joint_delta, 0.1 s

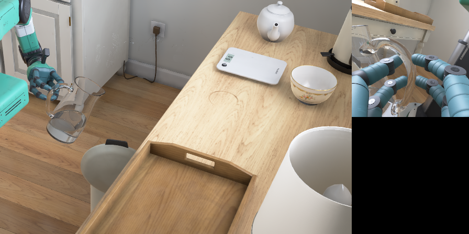R joints -20 94 60 151 -110 59, 409 1 728, -68 -73 -5, -70 63 32, 10, tips 18 -17 147, 18 9 145, -18 13 146, -18 -11 146. Torso joints 774. Camera -852 -851 1773, 76 25 -60, 37 -92 9

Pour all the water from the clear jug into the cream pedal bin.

R500500499498494508490t503533481i492470482m494458470r492528486
